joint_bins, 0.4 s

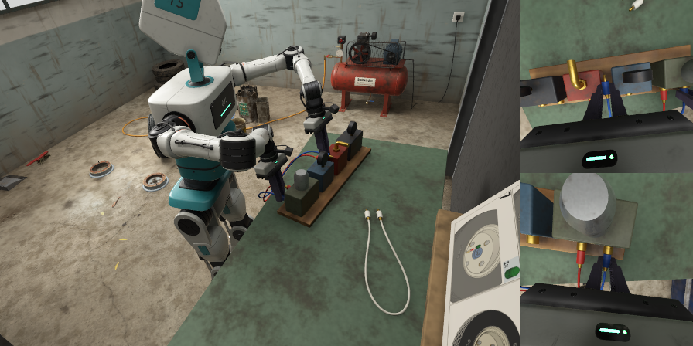R joints 103 26 -115 128 -103 74 125, 352 -101 49, 19 -7 -98, -36 -93 -1, 16. L joints 97 32 -97 103 -94 78 -129, 489 93 120, 19 -7 -98, -36 -93 -1, 16. Torso joints 399. Base. Camera 614 -975 853, -28 75 -60, 96 27 -11

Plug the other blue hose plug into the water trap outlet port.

129 128 129 128 129 128 128 77 129 129 128 129 129 128 128 1 128 128 128 128
